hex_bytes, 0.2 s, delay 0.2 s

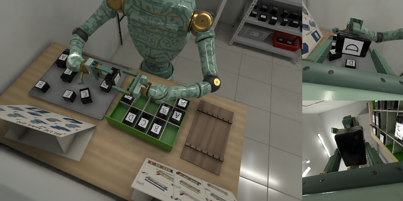R -168 681 519, 93 -1 -38, 1 100 1, 56. L -121 680 496, -93 1 38, 38 0 93, 96. Base. Camera 880, 4 87 49, 100 -4 0

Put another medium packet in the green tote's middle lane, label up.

80080080080080080085380480280C7FF80480C2F6800800800
